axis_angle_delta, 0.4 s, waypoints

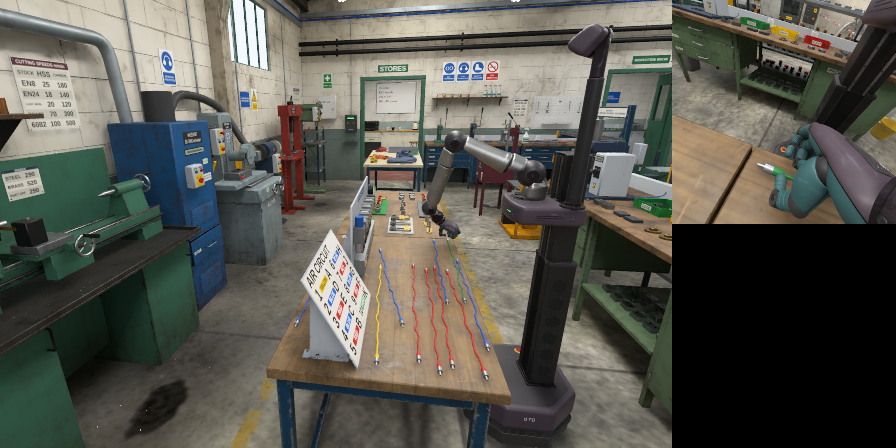R 354 -211 33, -2 -39 -92, -100 4 0, 15, tips 18 26 107, 18 68 108, 6 43 74, -10 40 66, -22 39 60. Base. Camera 645 1697 709, 16 -94 -31, -99 -16 -2

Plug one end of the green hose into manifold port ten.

position: -0.1 0.0 -1.3; rotation: 0.33 -0.94 -0.03 0.2; gripper: 1.4; thumb: 0.0 0.0 0.0; index: 0.0 0.0 0.0; middle: 0.0 0.0 0.0; ring: 0.0 0.0 0.0; little: 0.1 0.0 0.0
base: 0.0 -0.1 0.0
